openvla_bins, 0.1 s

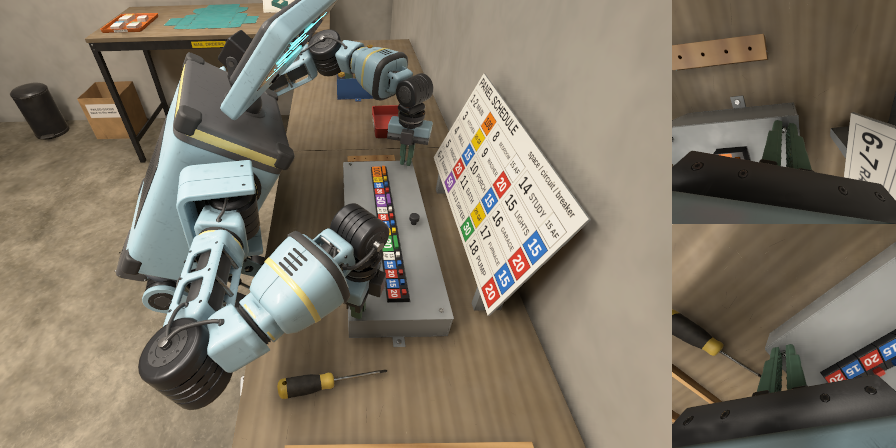R 43 164 748, 3 73 69, 39 -64 66, 8. L 202 -183 1116, 2 73 69, 95 21 -25, 8. Base. Camera 1565, -2 -73 -68

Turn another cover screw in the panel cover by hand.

128 128 128 129 160 157 0 128 128 128 129 160 159 0 128 128 128
